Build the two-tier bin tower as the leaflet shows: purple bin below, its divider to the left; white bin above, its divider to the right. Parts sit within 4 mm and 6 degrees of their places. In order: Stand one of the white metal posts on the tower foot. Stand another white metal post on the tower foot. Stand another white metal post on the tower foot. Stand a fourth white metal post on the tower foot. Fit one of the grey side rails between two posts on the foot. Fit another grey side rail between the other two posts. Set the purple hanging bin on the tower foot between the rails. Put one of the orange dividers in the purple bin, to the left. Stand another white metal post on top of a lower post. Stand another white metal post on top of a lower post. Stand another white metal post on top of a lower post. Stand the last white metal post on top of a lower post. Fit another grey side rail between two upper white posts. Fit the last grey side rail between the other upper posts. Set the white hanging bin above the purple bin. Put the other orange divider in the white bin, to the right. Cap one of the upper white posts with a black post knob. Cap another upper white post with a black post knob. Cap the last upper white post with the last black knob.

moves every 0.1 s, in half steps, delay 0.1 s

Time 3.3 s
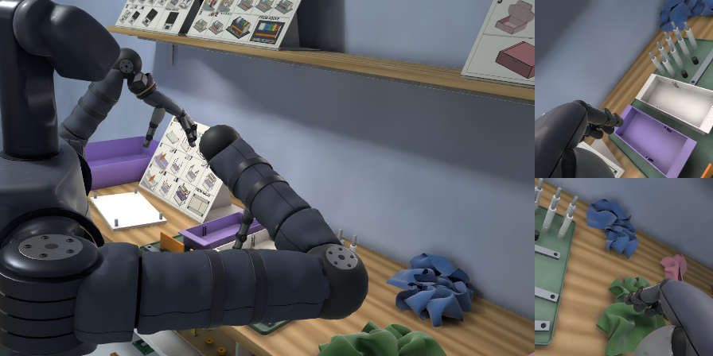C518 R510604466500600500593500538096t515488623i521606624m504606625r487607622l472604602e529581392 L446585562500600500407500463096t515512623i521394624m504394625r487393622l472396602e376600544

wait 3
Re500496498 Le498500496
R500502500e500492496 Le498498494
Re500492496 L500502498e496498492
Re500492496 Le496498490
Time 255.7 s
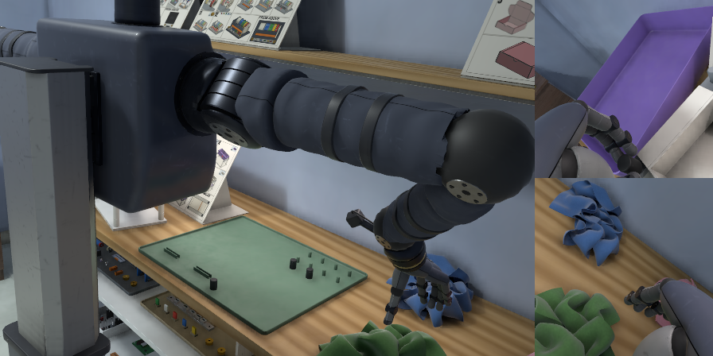C518 R578627453500600500578500563096t515488623i521606624m504606625r487607622l472604602e560532372 L367607648502600503529502404018t515469624i524437625m507437625r490457556l478458551e348532552

Lr500503504l501503504
Lr500501506l501501505
Lr500501503
Lr500500502l500500503
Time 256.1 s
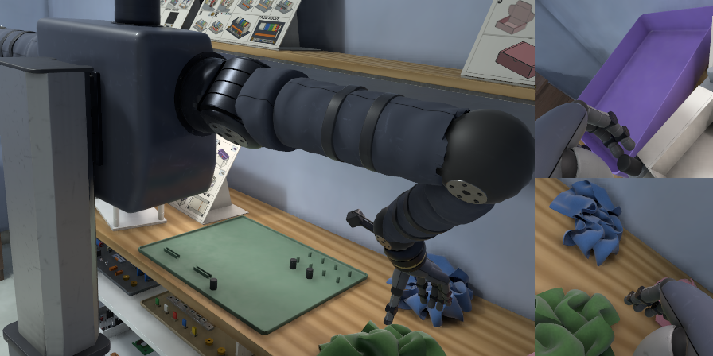C518 R578627453500600500578500563096t515488623i521606624m504606625r487607622l472604602e560532372 L368607648502600503529502404029t515475624i524431625m507431625r490460562l479461556e348532552

L500498500r500500502
L500480500l500500502
L500452500r500500502
L516432496r500500502
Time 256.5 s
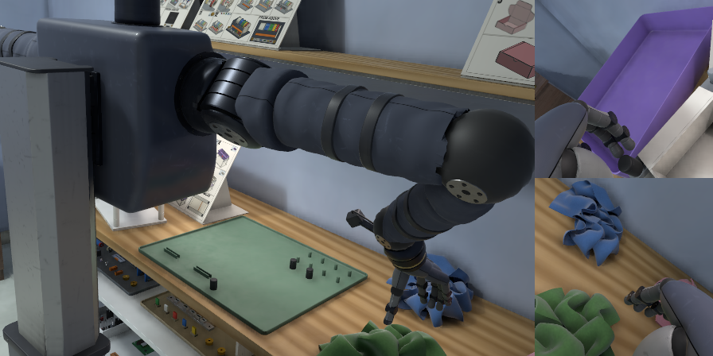C518 R578627453500600500578500563096t515488623i521606624m504606625r487607622l472604602e560532372 L368604648502600503529502404030t515475624i524431625m507431625r490460564l478461559e347531550

L544428494
L572454491
L594492489
L606520489500504500500
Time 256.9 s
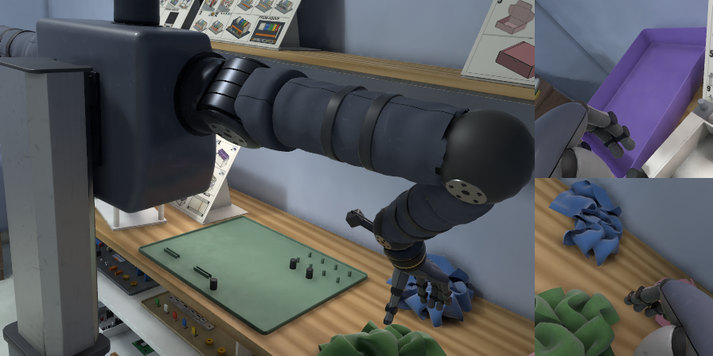C518 R578627453500600500578500563096t515488623i521606624m504606625r487607622l472604602e560532372 L379592647502600503529502404030t515475624i524431625m507431625r490460566l478461559e348531552

L606528487500510500500
L602530483500516500500
L600528479500524500500
L600528473498528500500
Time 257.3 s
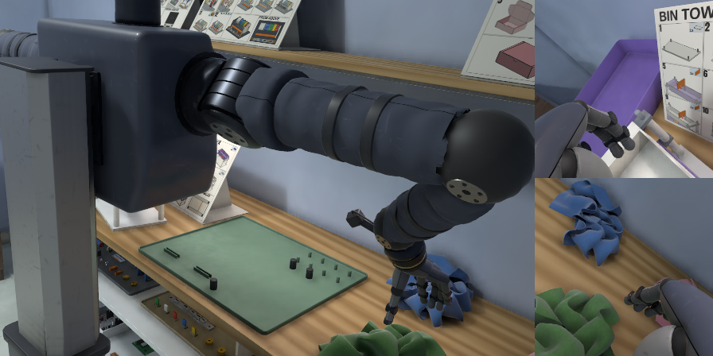C518 R578627453500600500578500563096t515488623i521606624m504606625r487607622l472604602e560532372 L401598643502600503520502402030t515475624i524431625m507431625r490460566l478461559e354535558

L600528467498528500500
L598530463500528500500
L594530457500528500500e522510520
L590530449500528500500e524506520
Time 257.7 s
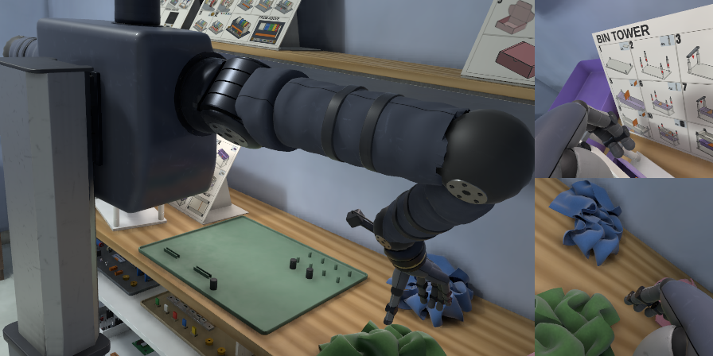C518 R579627453500600500578500563096t515488623i521606624m504606625r487607622l472604602e560532372 L423604636502600502499502400030t515475624i524431625m507431625r490460566l478461559e359538563

L589526445500528500500
L585528439498528500500
L583530437498528500500
L581530437500528500500
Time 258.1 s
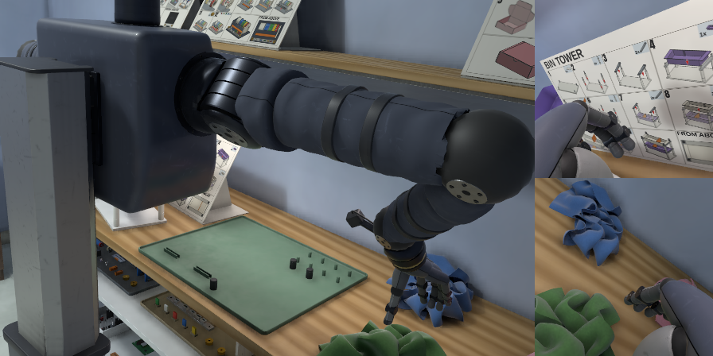C518 R578627453500600500578500563096t515488623i521606624m504606625r487607622l472604602e560532372 L442610624502600501478501403030t515475624i524431625m507431625r490460566l478461559e365541567

L581530435500530500500
L581530435500530500500
L581530435500528500500
L583528435498528500500e550524522
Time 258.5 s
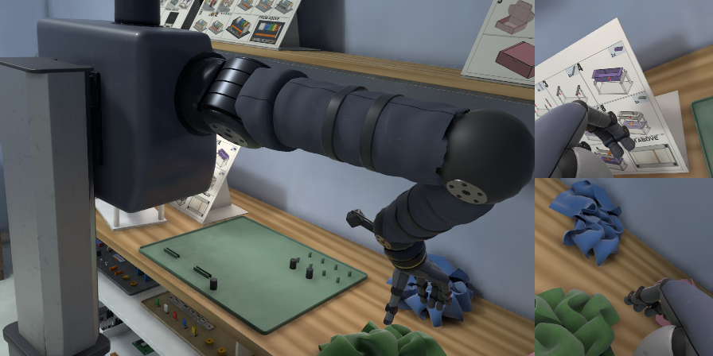C518 R578627453500600500578500563096t515488623i521606624m504606625r487607622l472604602e560532372 L460617610501600501457502410030t515475624i524431625m507431625r490460566l478461559e374547571

L581528437498528500500e554520521
L581528437500528500500
L581530435500528500500
L581530435500528500500
